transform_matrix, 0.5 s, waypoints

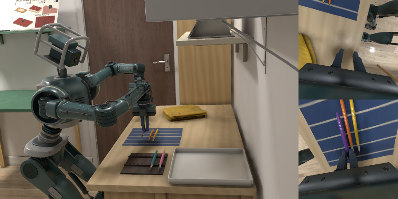R 451 -41 59, 0 0 -100, 100 0 0, 9. L 356 272 109, -1 -26 -96, -100 0 1, 30. Base. Camera 775 -1588 591, -18 95 -24, 98 17 -6
right matrix: 0.002 1.000 0.005 0.451 1.000 -0.002 -0.002 -0.041 -0.002 0.005 -1.000 0.059; gripper: 0.009
left matrix: 0.002 -1.000 -0.006 0.356 -0.964 0.000 -0.265 0.272 0.265 0.006 -0.964 0.109; gripper: 0.030
base: 0.000 0.000 0.000

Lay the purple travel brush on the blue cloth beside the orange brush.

right matrix: 0.002 1.000 0.005 0.442 1.000 -0.002 0.010 0.009 0.010 0.005 -1.000 0.039; gripper: 0.005
left matrix: 0.002 -1.000 -0.006 0.356 -0.964 0.000 -0.265 0.271 0.265 0.006 -0.964 0.109
base: 0.001 0.000 0.000
